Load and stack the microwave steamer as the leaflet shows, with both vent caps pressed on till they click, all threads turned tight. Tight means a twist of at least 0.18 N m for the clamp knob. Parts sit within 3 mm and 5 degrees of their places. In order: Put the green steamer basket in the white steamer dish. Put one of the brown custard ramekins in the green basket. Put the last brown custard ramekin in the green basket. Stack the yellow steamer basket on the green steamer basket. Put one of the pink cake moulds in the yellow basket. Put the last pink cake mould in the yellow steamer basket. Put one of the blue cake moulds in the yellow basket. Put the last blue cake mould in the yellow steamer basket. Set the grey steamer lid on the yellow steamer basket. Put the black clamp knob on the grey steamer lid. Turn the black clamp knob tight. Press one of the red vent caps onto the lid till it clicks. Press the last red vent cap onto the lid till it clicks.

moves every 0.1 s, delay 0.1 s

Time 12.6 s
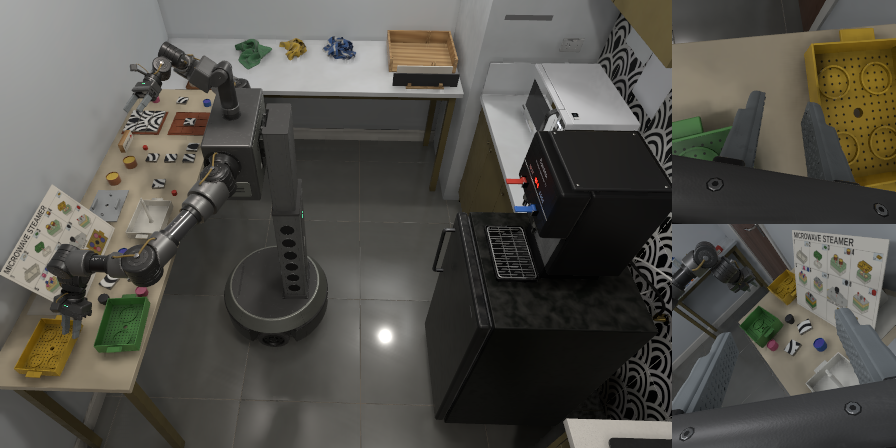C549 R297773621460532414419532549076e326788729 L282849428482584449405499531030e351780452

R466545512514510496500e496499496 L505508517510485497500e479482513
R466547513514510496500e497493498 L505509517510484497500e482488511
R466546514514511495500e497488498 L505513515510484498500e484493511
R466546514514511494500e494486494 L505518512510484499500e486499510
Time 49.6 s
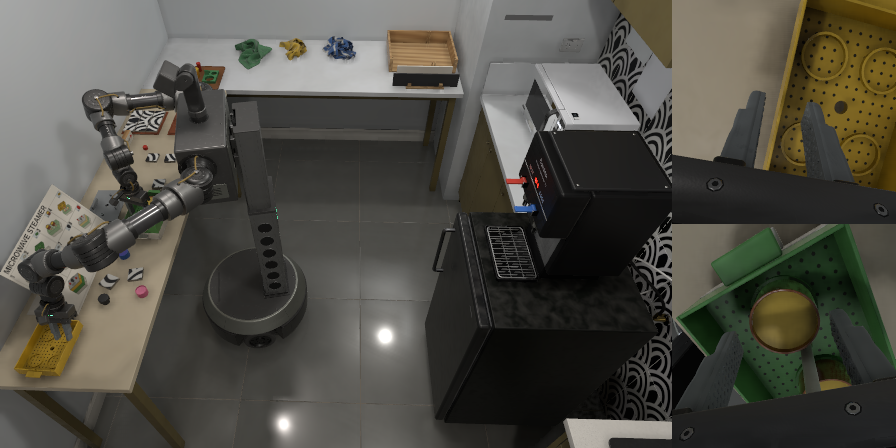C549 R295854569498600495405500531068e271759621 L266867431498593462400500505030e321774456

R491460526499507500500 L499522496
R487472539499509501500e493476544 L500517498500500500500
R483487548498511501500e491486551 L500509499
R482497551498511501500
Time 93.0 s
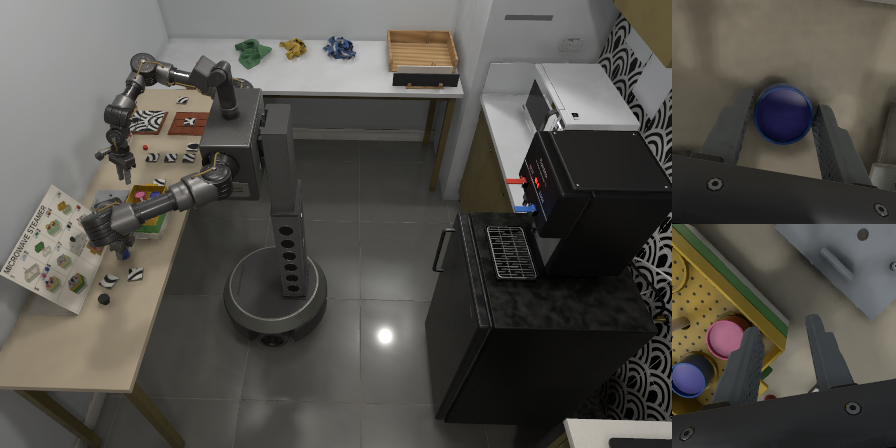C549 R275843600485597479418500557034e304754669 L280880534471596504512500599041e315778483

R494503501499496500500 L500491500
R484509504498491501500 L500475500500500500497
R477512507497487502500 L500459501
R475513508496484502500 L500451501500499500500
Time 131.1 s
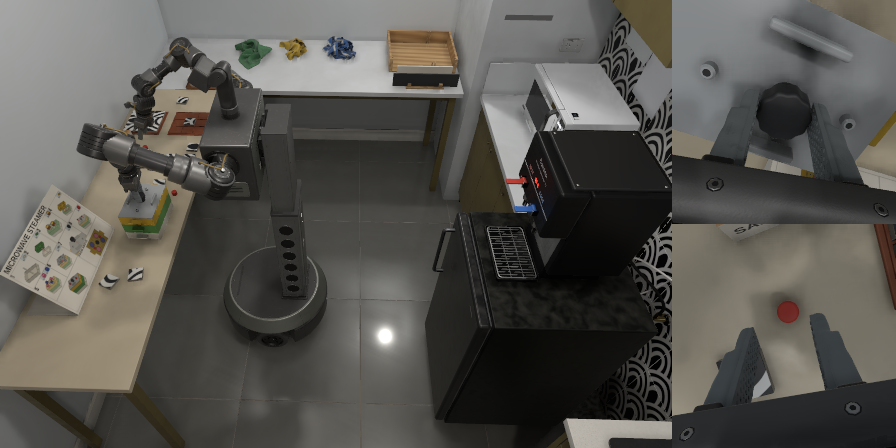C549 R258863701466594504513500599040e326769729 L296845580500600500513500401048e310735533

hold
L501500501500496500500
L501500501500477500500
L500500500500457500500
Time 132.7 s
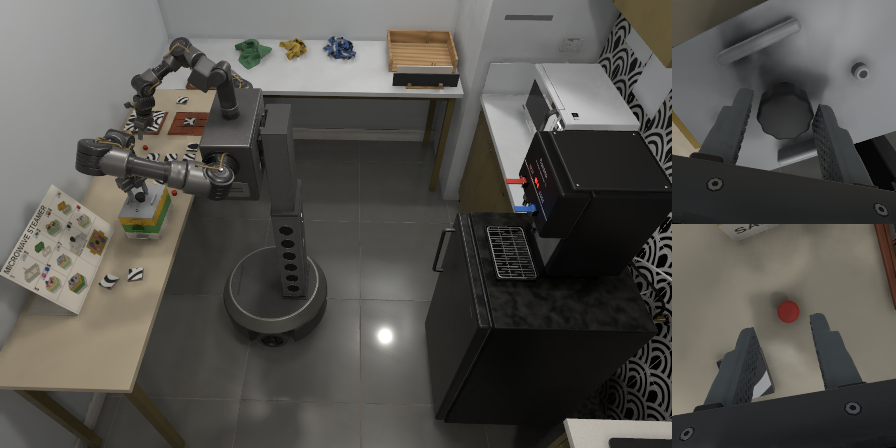C549 R258863701466594504513500599040e326769729 L296845580499600500545500589047e306746526

L501500500500445499500e498506498
L501500500500444499500
L500500500500445500500
L500500500500445500500
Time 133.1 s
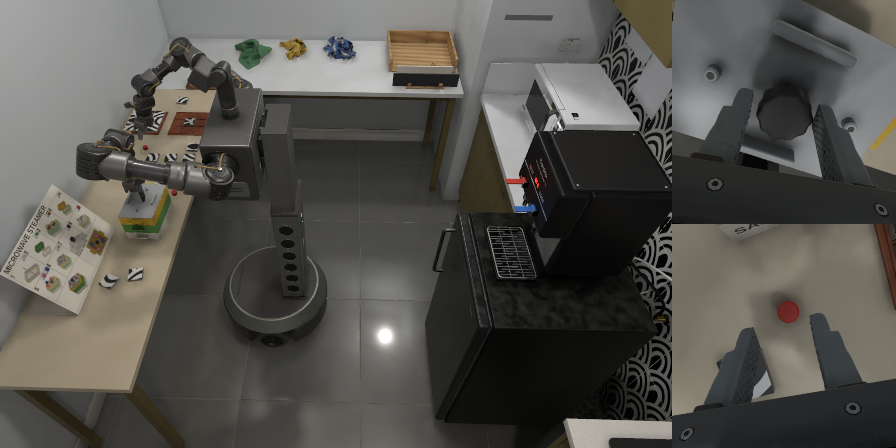C549 R258863701466594504513500599040e326769729 L296845580500600500466500594047e305749525

L500500500500445500500e498507497
L500500500500444500500
L500500500500444500500
L501500500500445500500e499503499
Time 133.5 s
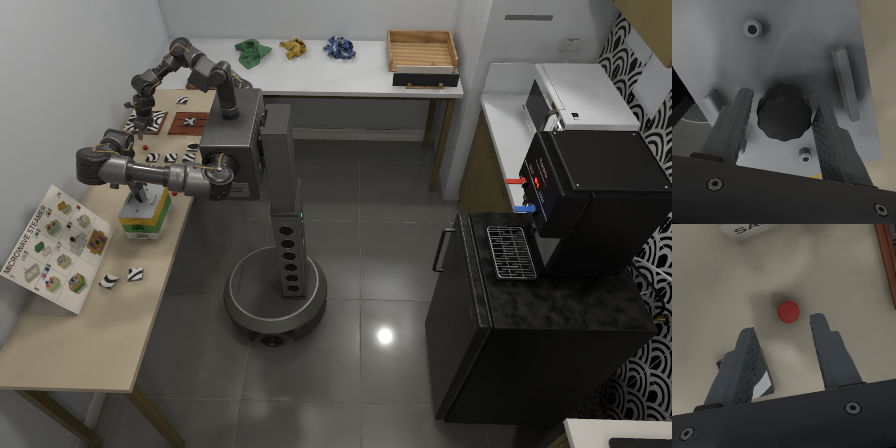C549 R258863701466594504513500599040e326769729 L296845580500600500409500540047e304753524

L500500500500445500500e501494502
L500499500500445500500
L500499500500444500500e499504497
L501500500500445500500
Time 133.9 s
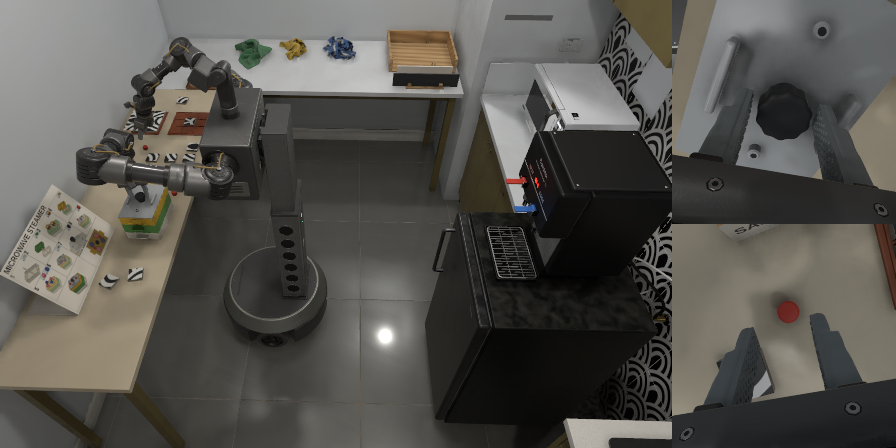C549 R258863701466594504513500599040e326769729 L296845580500600500408500461047e304753524

L500500500501445500500e501497499
L500501499501449500500e502493501
L501500500500468500500
L501500500500488500500
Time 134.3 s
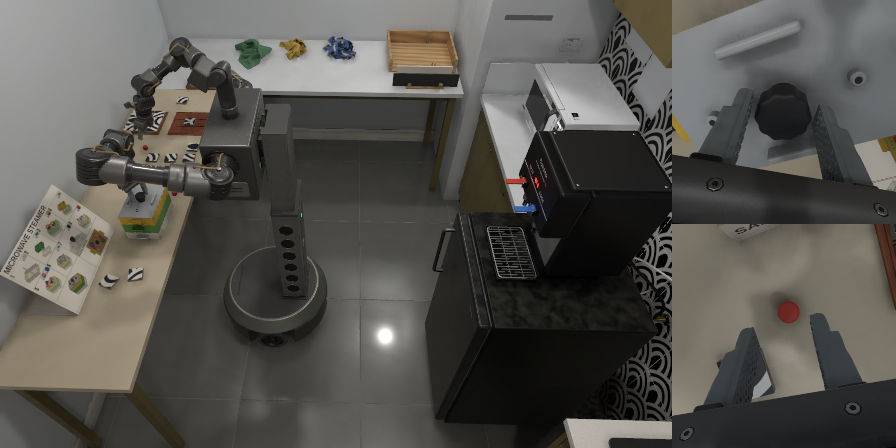C549 R258863701466594504513500599040e326769729 L296845580500600500452500412047e304752524

hold
L500500499500500499488
hold
L500500500500500500500
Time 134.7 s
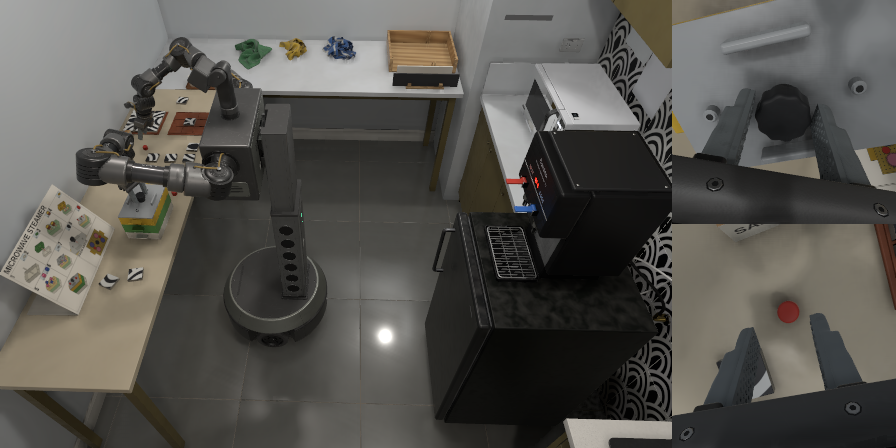C549 R258863701466594504513500599040e326769729 L296845580500600500454500411039e304752524

hold
hold
L500500500500500500495
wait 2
L500500500500523500500
L500500500500545500500
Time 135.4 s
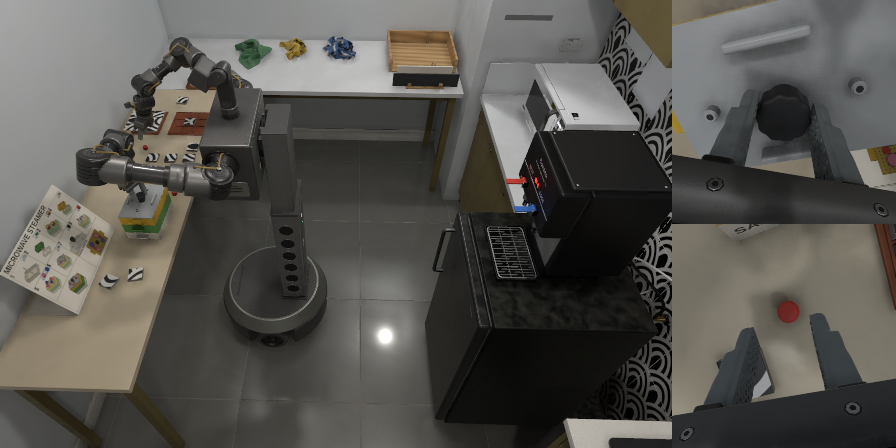C549 R258863701466594504513500599040e326769729 L296845580500600500443500418039e304752524

L499500500500554501500e503490505
L499500500500555501500
L499500500500556501500
L499500500499555501500
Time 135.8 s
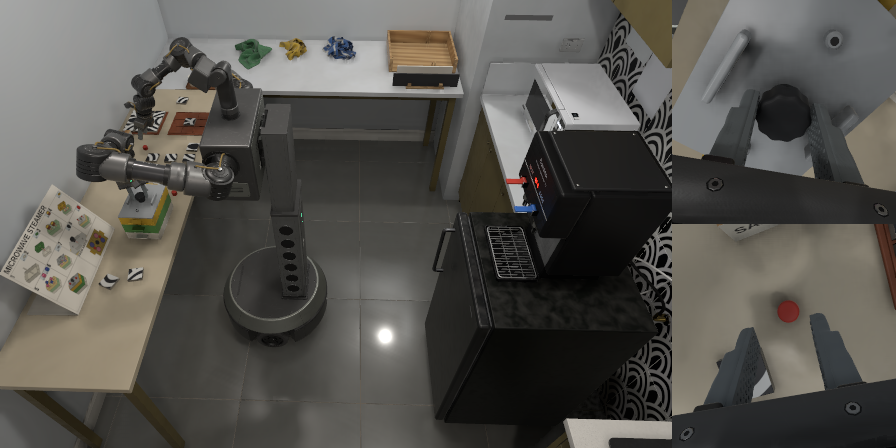C549 R258863701466594504513500599040e326769729 L296845579500600501401500483039e305749525

L499500500499556501500e503490506
L499500500500554501500
L500500500500555501500
L500500500500556501500e503491505
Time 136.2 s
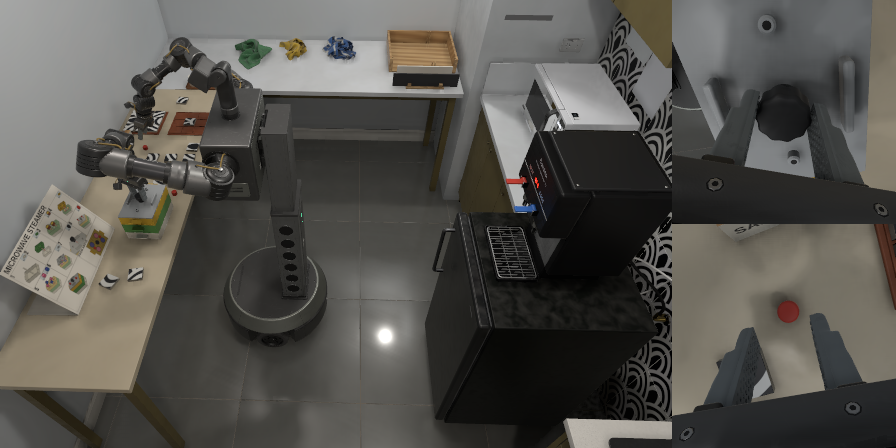C549 R258863701466594504513500599040e326769729 L296845580500600500420500559039e306746527

L500500501500556501500
L500500501500555501500
L500500501501556500500e503491504
L500500501501555500500
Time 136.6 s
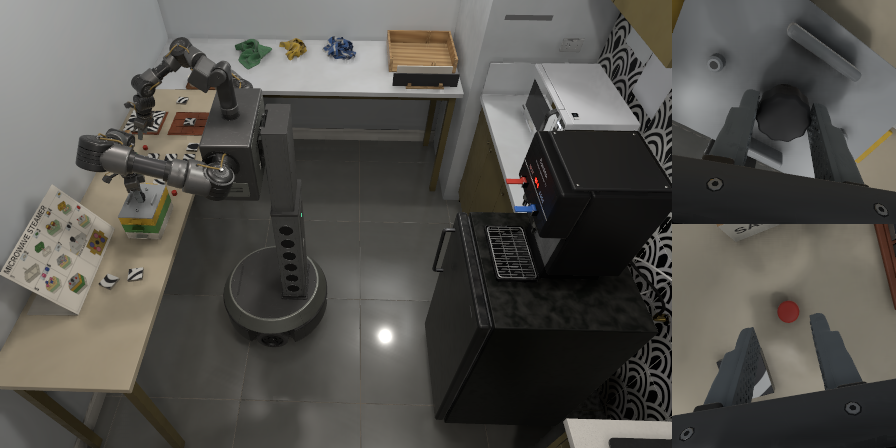C549 R258863701466594504513500599040e326769729 L296846580500600500488500599039e307742529

L500500501500555500500
L500500500500555500500
L500500500500556500500e504492505
L500500500500555500500
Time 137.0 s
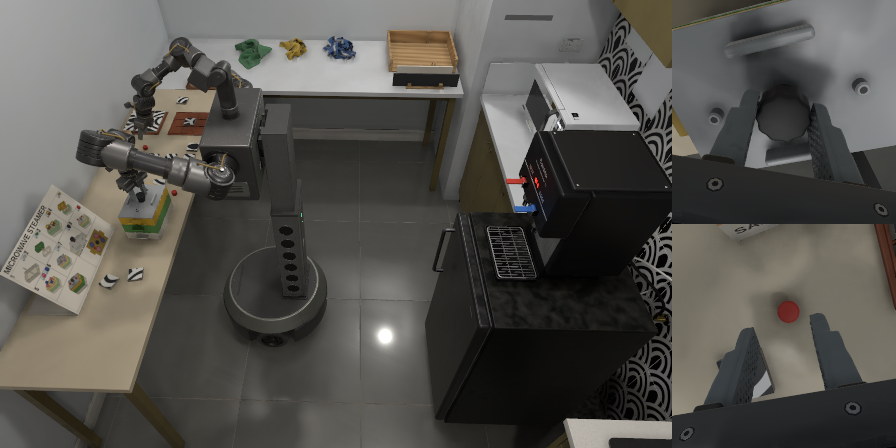C549 R258863701466594504513500599040e326769729 L296846580500600500564500577039e309739531

L500500500500555500500
L500500500500556500500e500500499
L500500500500555500500
L500500500500555500500
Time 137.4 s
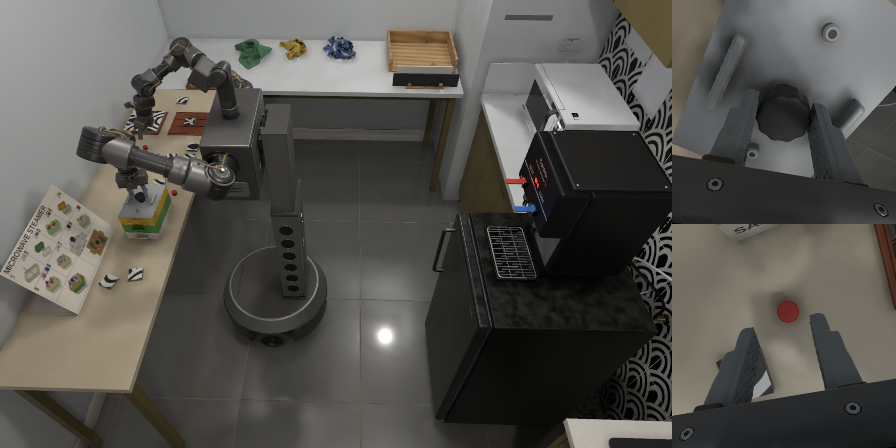C549 R258863701466594504513500599040e326769729 L296846580500600500600500507039e309738532

L500500500500555500500e499501498
L500500500500556500500
L500500500500556500500
L500500500500555500500e499502498
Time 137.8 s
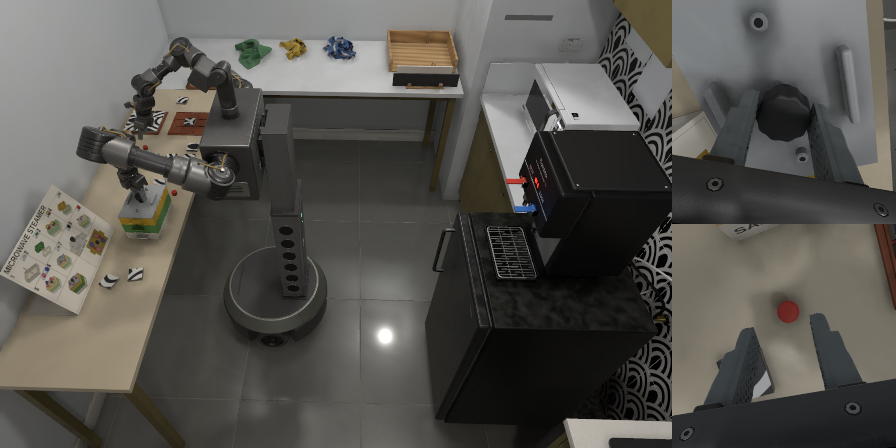C549 R258863701466594504513500599040e326769729 L296846580500600500573500432039e309737533

L500500500500555500500
L500500499500551500500
L500500500500533500500
hold
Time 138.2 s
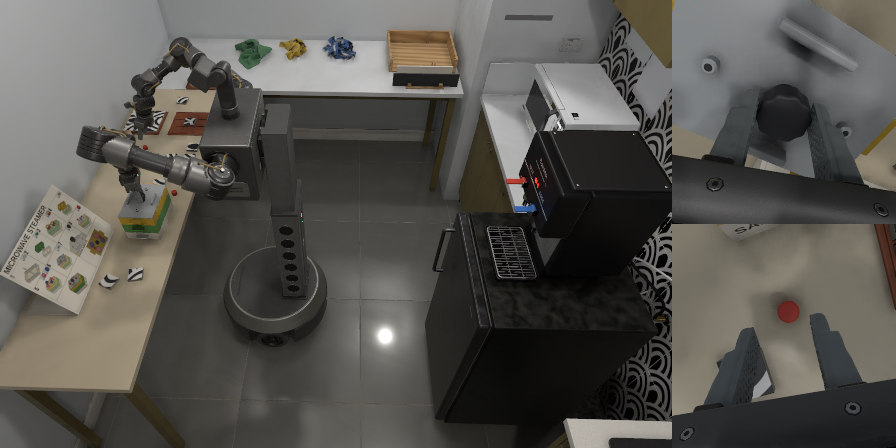C549 R258863701466594504513500599040e326769729 L296846580500600500514500401039e310737533

L500500500500502500500
hold
hold
L500500500500500500510
L500500500500500500509
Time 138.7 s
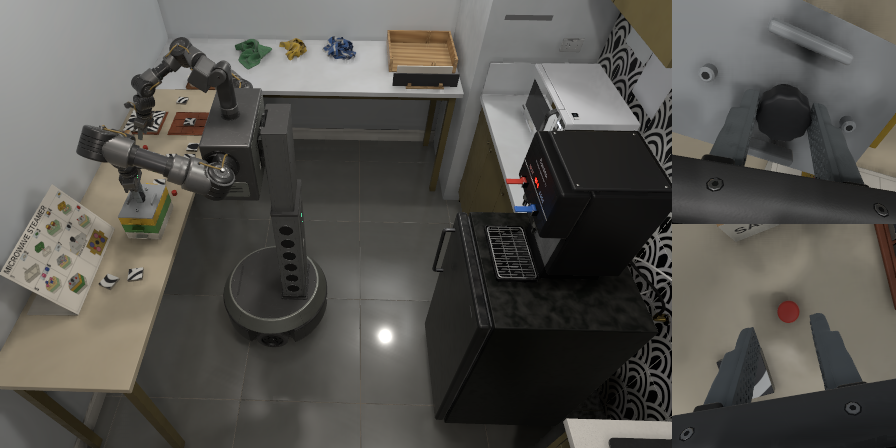C549 R258863701466594504513500599040e326769729 L296846580500600500512500401040e310737533

hold
hold
L500500500500496500500
L500500500500478500500
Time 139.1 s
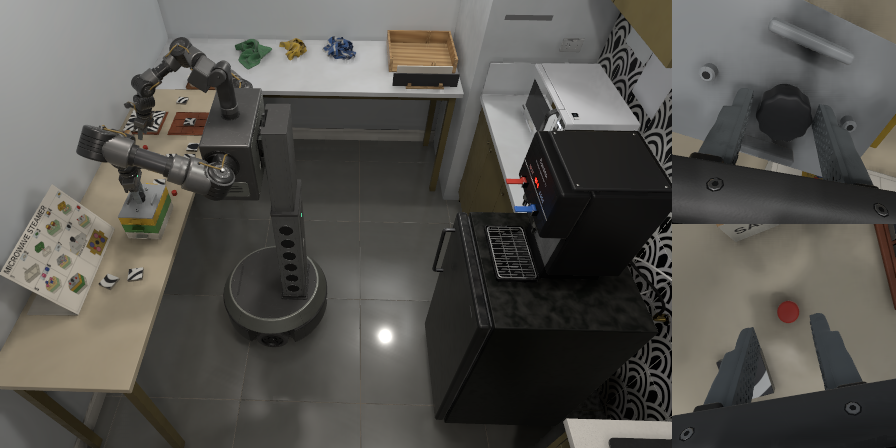C549 R258863701466594504513500599040e326769729 L296846580500600500515500401048e309737533

L500500500500459500500
L500500500500450500500
L500500500500448500500e498505495
L500500500500448500500
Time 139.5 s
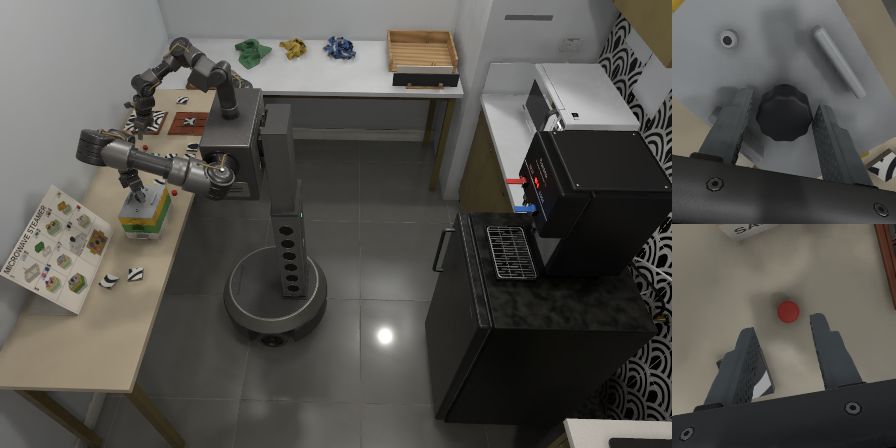C549 R258863701466594504513500599040e326769729 L296846580500600500573500432048e308740531

L500499500500448500500
L500499500500447500500
L500500500500447500500
L500501500500448500500e497506496
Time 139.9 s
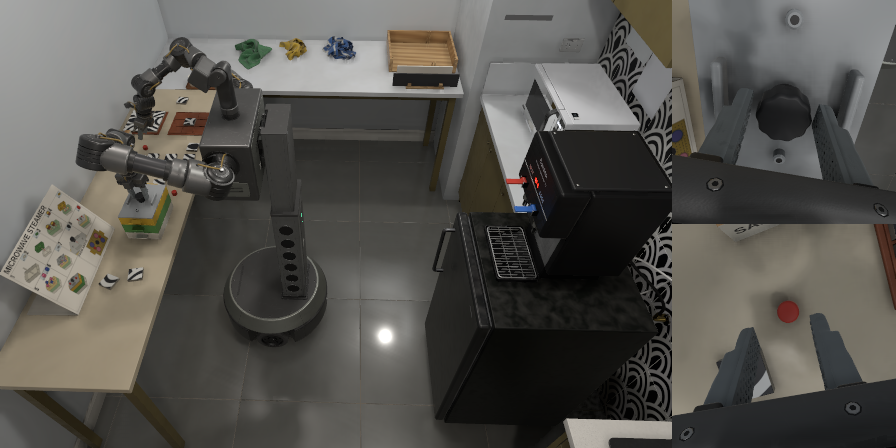C549 R258863701466594504513500599040e326769729 L296846580500600500600500503048e307743528

L500500499500448500500
L500500500500448500500
L500500500500447500500
L500500500500447500500e498506497
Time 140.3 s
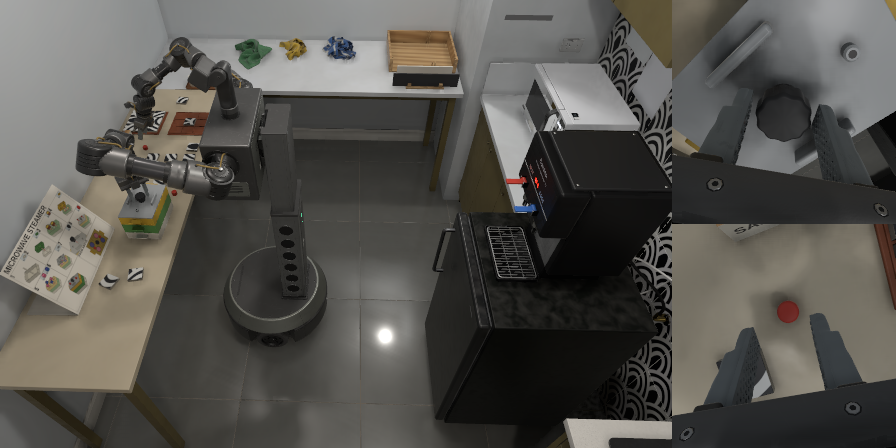C549 R258863701466594504513500599040e326769729 L296846580500600500570500571048e306747526

L500500499500447500500
L500500499500448500500
L500500500500448500500
L500500500500448500500e498507497
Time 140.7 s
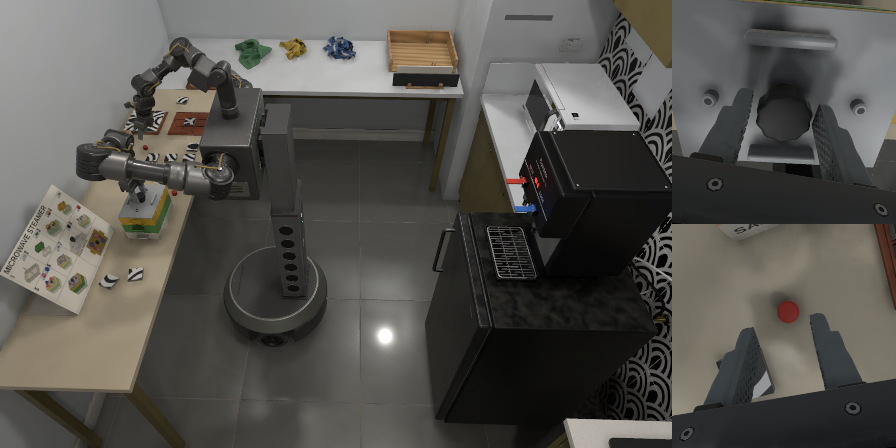C549 R258863701466594504513500599040e326769729 L296846580500600500500500600048e305750525

L500500500500447500500
L501500500500447500500
L501500499500447500500e499505498
L500500500500448500500
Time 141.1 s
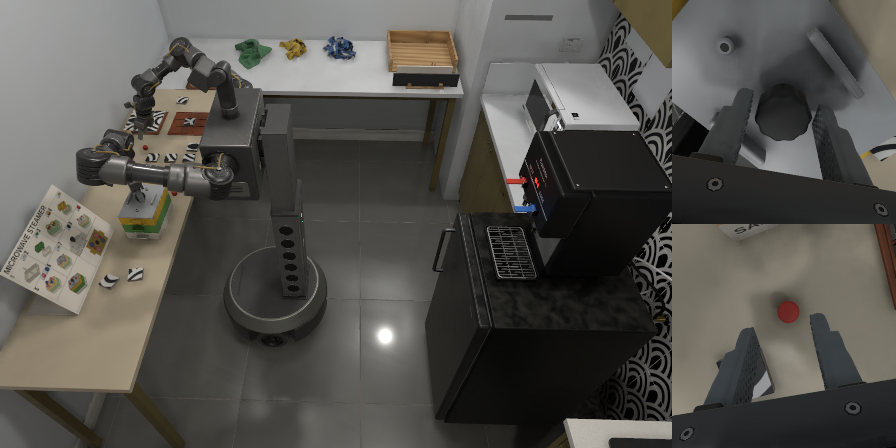C549 R258863701466594504513500599040e326769729 L296846580500600500430499571048e304753524

L500499500500447500500e500499501
L500500500500447500500e501495502
L501500500500448500500
L501500500500448499500
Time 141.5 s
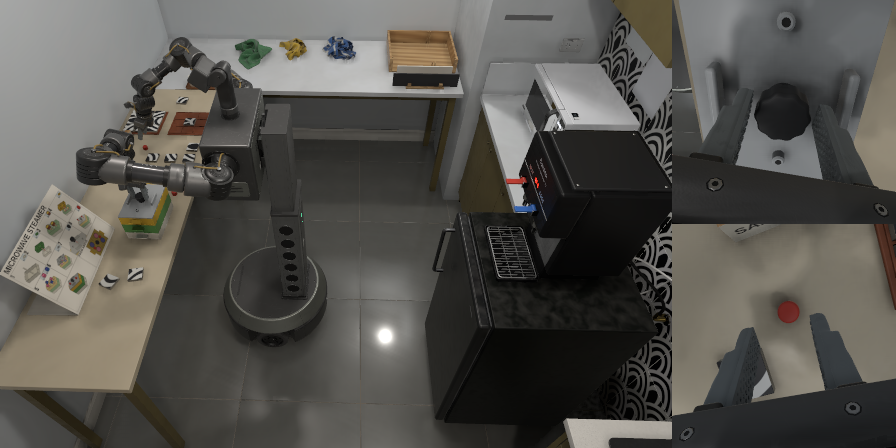C549 R258863701466594504513500599040e326769729 L296846580499600500400499502048e304753524

L500500500501447499500e500500499
L500500500501447500500e502493502
L500499500500451500500
L501499500500469500500
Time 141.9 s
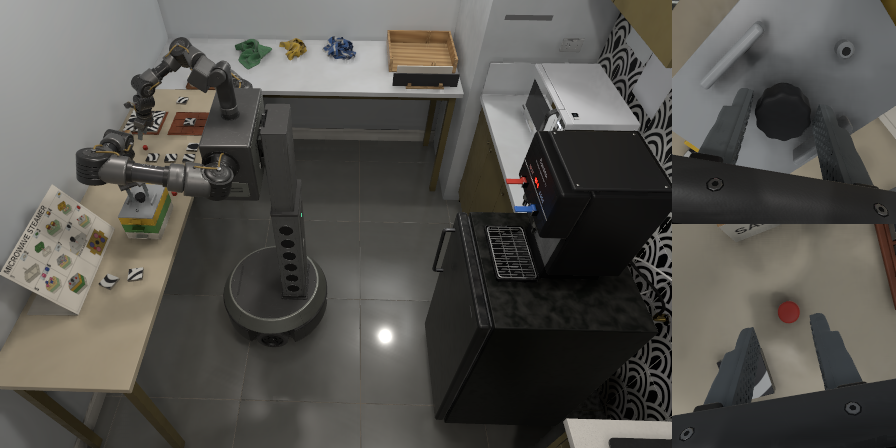C549 R258863701466594504513500599040e326769729 L296846580500600500426500433048e304752524

hold
L500501499500498500500
L500500499500500500488
L500500500
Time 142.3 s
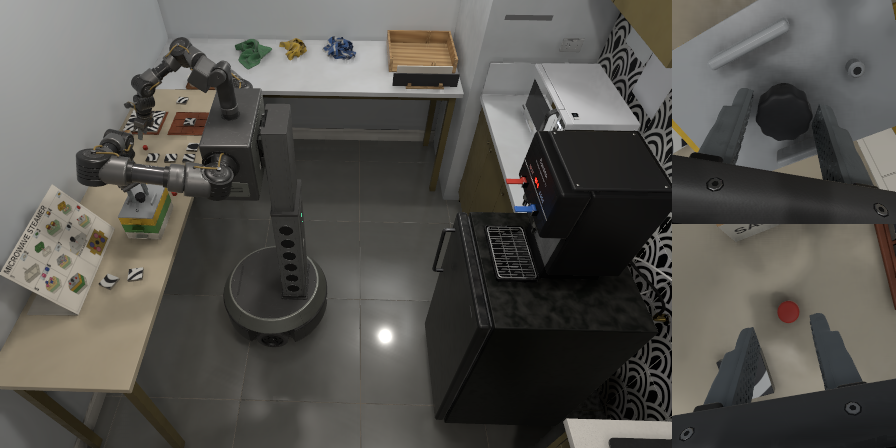C549 R258863701466594504513500599040e326769729 L296846580500600500433500425043e304753524

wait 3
L500500500500500500495
hold
hold
L500500500500522500500
L500500500500543500500
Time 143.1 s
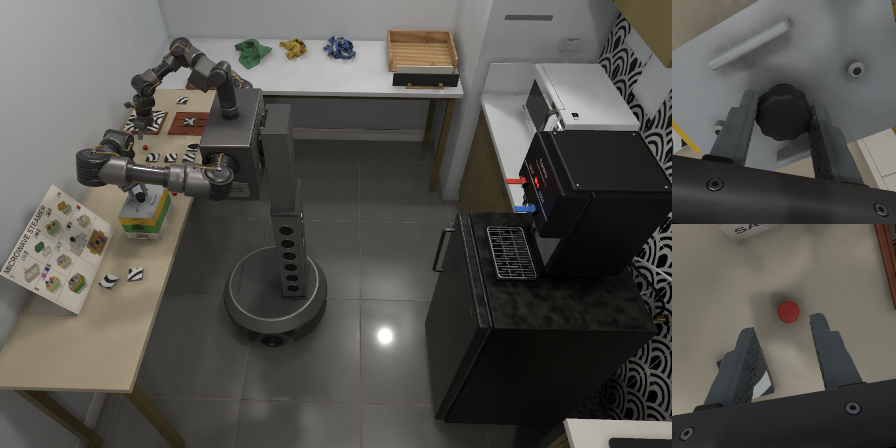C549 R258863701466594504513500599040e326769729 L296846580500600500431500428039e304753524

L500500500500551500500e503489504
L500500500500552500500
L500500500500553501500
L500499500500553501500
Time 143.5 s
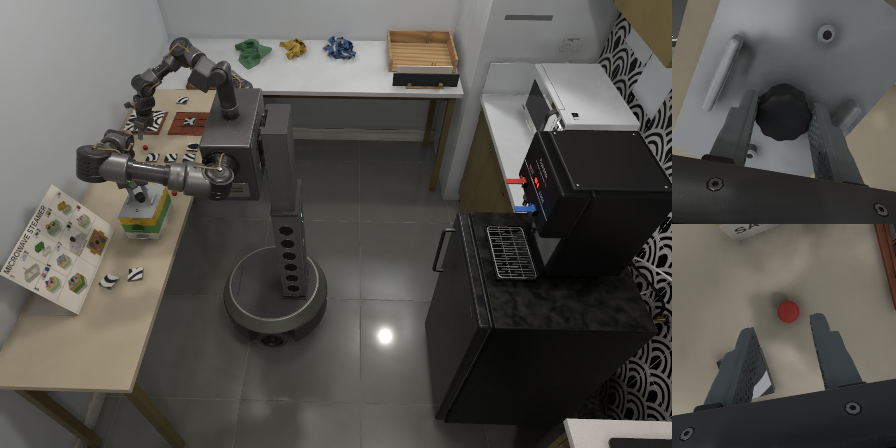C549 R258863701466594504513500599040e326769729 L296846580500600500400500494039e305749525

L500499500500552501500
L500499500500552501500e503490505
L500499500500553501500
L500499500500553501500
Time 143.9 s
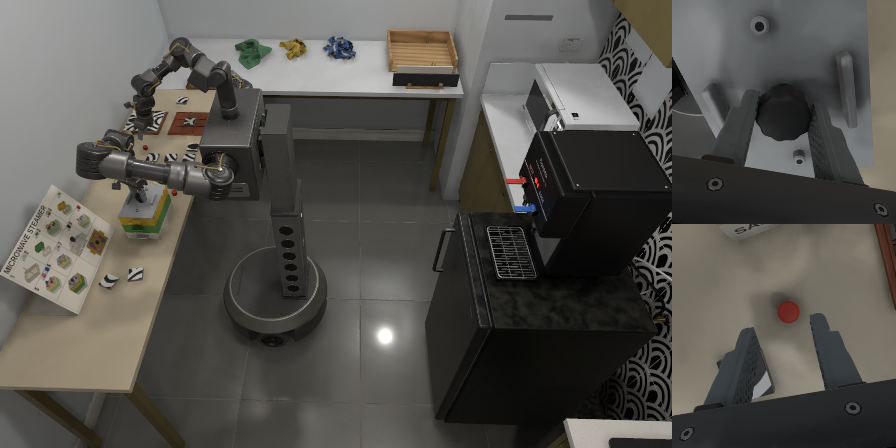C549 R258863701466594504513500599040e326769729 L296846580500600500424500565039e306746527

L500499501500552501500
L500499501500553501500e503491504
L500499500500553500500
L500499500500552500500e504490504
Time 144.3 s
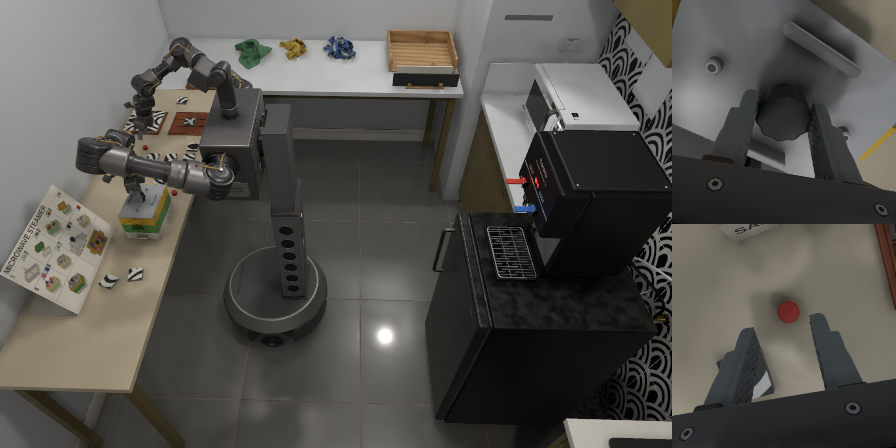C549 R258863701466594504513500599040e326769729 L296846580500600500492500600039e307743528

L500499500500552500500
L500499500500553500500
L500499500500553500500e504490506
L500499500500552500500
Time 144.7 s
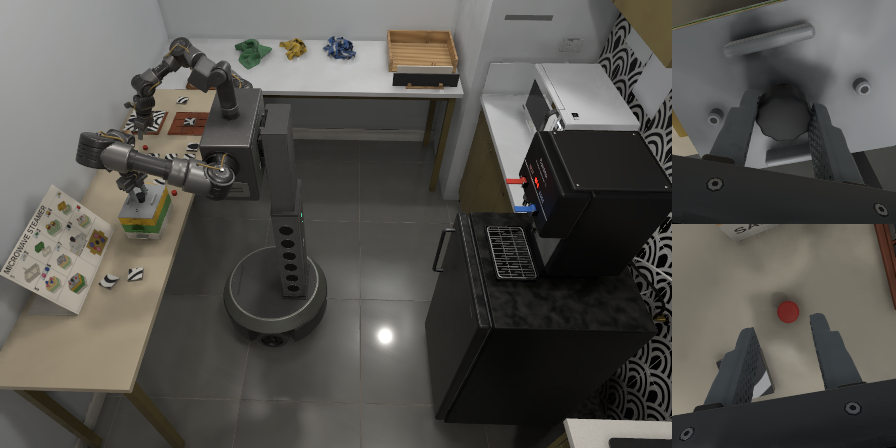C549 R258863701466594504513500599040e326769729 L296846580500600500564500577039e308739531

L500499500500552500500
L500499500500552500500
L500499500500552500500e500500499
L500499500500553501500
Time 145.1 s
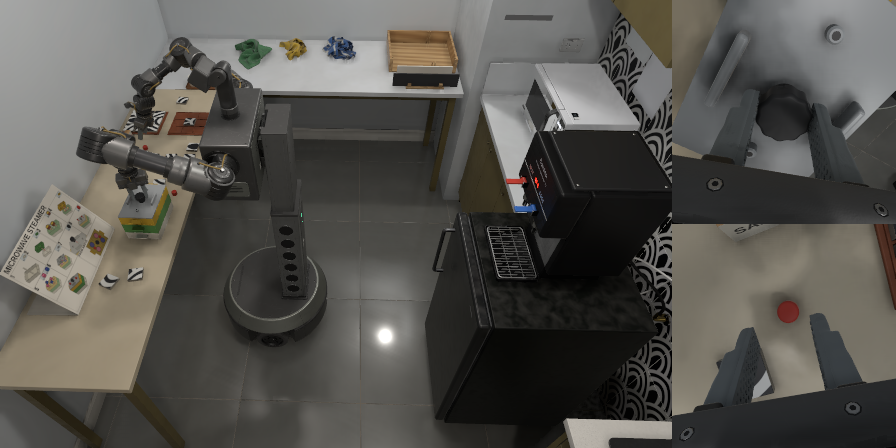C549 R258863701466594504513500599040e326769729 L296846580500600500599500512039e309738532

L500499500500553500500
L500499500500550500500e499501498
L500499500500532500500
L500499500500513500500
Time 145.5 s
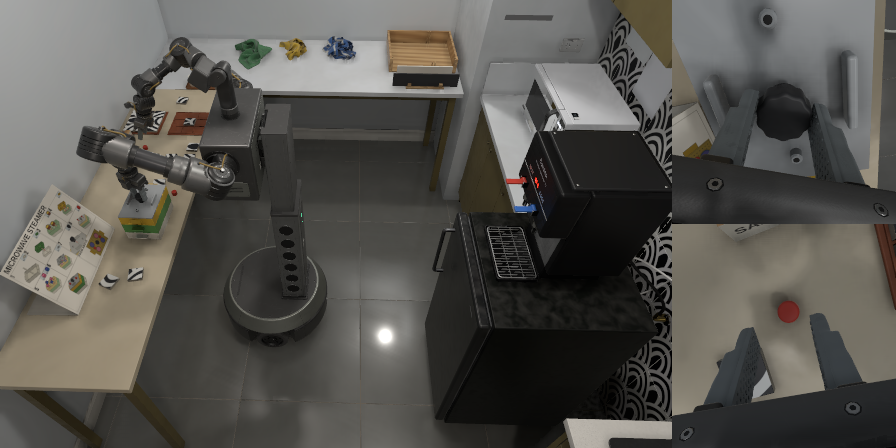C549 R258863701466594504513500599040e326769729 L296846580500600500583500445039e309738532

hold
hold
L500500500500502501515
hold
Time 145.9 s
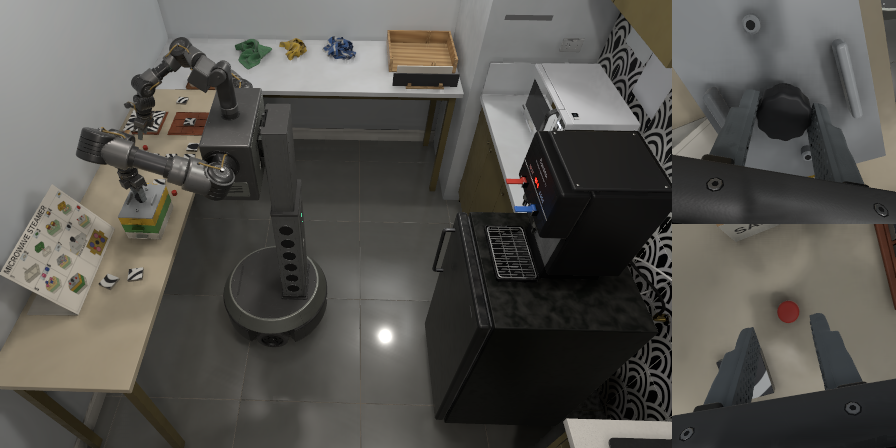C549 R258863701466594504513500599040e326769729 L296846580500600500580500440040e309738532

hold
hold
R499507500 L499491498
R496519501 L497476495
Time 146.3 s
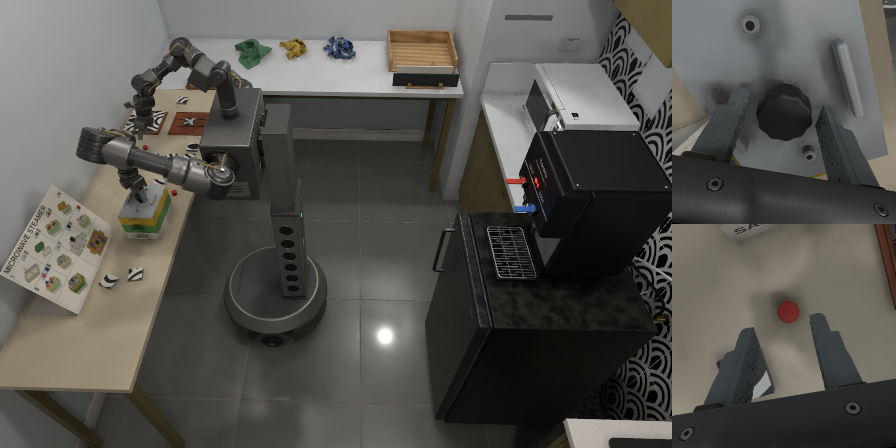C549 R258864701466594504513500599040e326769729 L296844580499600500579500439054e309737531

R494529502 L494473491501496499500
R494533502 L492482487502489499500
R494531501e494524495 L491491486502485498500
R495526501e497523497 L491496487502483498500e502500490
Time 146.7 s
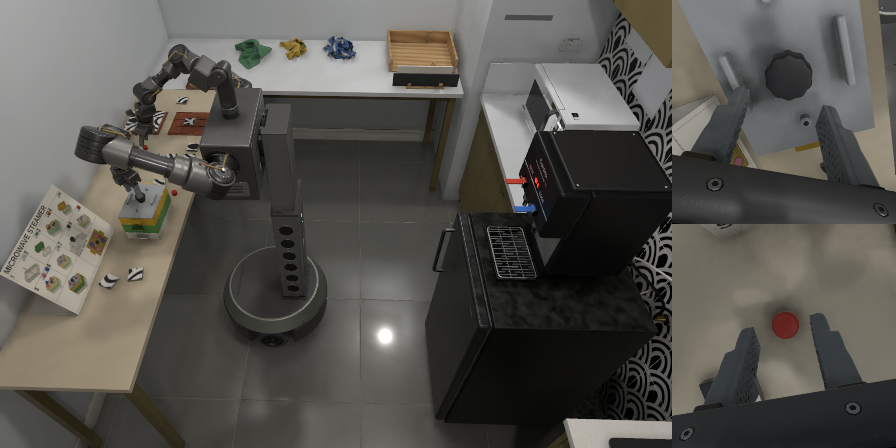C549 R256877702466594504513500599040e323778726 L293836575501600502587501450054e312733524

R497517501e498516498 L492497489503481499500e500505482
R499506501 L494498490503481499500
L494499489503482499500
R500499499 L493499490503482499500
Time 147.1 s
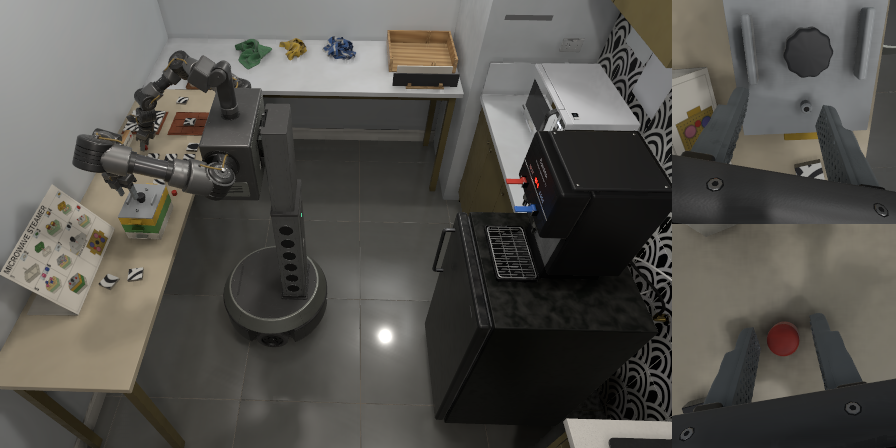C549 R255881702466594504513500599040e323782726 L289835570501600507597500476054e313735516

L495500493502486500500
L497500497501493500500
L499500500500498500500
hold
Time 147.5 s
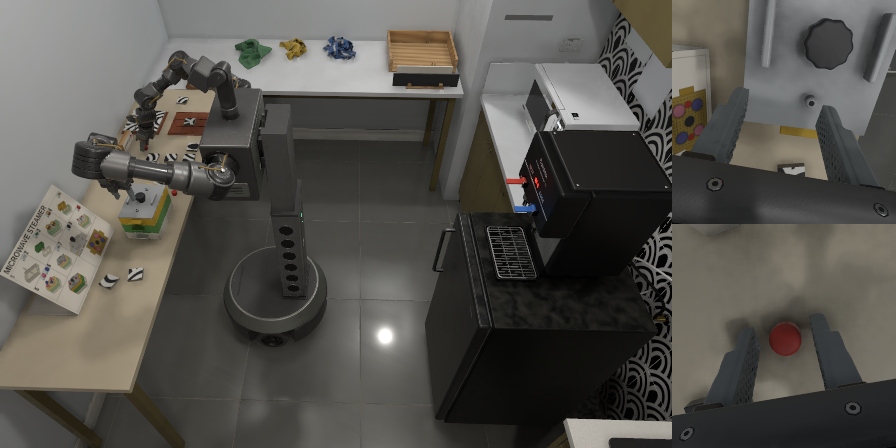C549 R255881702466594504513500599040e323782726 L288835569501600509599500489054e313736513

hold
hold
hold
L501500499
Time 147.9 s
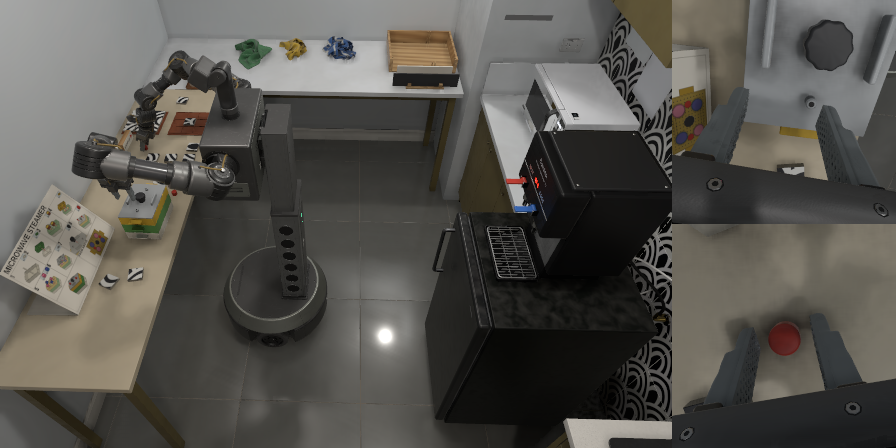C549 R255881702466594504513500599040e323782726 L288835569501600509599500489054e313736513

hold
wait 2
R500500500500500500460
hold
hold
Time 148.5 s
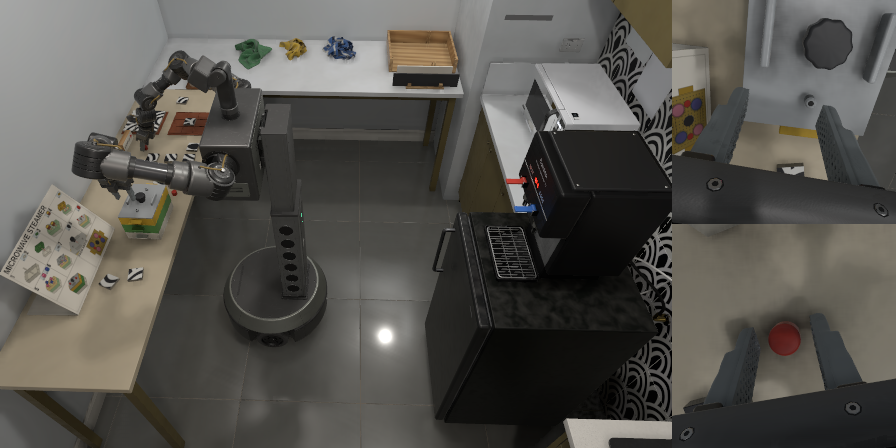C549 R255881702466594504513500599033e323782726 L288835568501600509599500489054e313736513

hold
hold
hold
R501491499 L498499497501496500500
R502475497 L495500493502489500500
